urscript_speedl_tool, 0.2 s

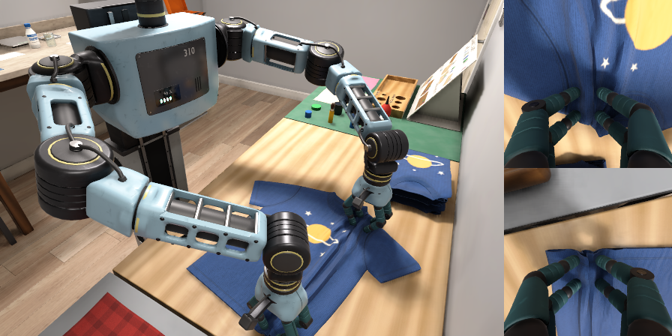R 48 569 300, 0 100 0, -74 0 68, 20, tips 19 -18 130, 19 18 130, -19 17 130, -19 -17 130. L 281 569 561, 0 100 0, -74 0 68, 20, tips 19 19 130, 19 -18 130, -19 -18 130, -19 17 129. Base. Camera 584, 0 58 81, 100 0 0

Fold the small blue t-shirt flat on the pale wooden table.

speedl(in_tool([-0.003, -0.001, 0.000, 0.00, 0.00, 0.00]), a=5) # right
rq_move(255) # right
set_thumb([0.000, 0.071, -0.040]) # right
set_index([0.000, -0.092, -0.065]) # right
set_middle([0.000, -0.092, -0.065]) # right
set_ring([0.000, 0.092, -0.065]) # right
speedl(in_tool([0.000, -0.002, 0.001, 0.00, 0.00, 0.00]), a=5) # left
rq_move(255) # left
set_thumb([0.000, -0.078, -0.041]) # left
set_index([0.000, 0.108, -0.075]) # left
set_middle([0.000, 0.108, -0.076]) # left
set_ring([0.000, -0.108, -0.071]) # left
set_base([0.000, 0.000, 0.00])
